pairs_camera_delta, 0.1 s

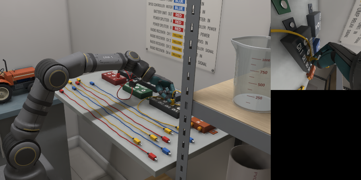R 135 41 1112, 34 88 -32, 89 -19 42, 0, tips 10 33 103, 13 51 106, 5 38 53. Base. Camera 511, 0 -92 -39

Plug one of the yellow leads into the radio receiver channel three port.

position x=+1 y=+0 z=-1 thumb thumb_x=+1 thumb_y=-1 thumb_z=+0 index index_x=+0 index_y=+0 index_z=+0 middle middle_x=+0 middle_y=+0 middle_z=+0 | base forward=+0 left=+0 turn_left=+0.0
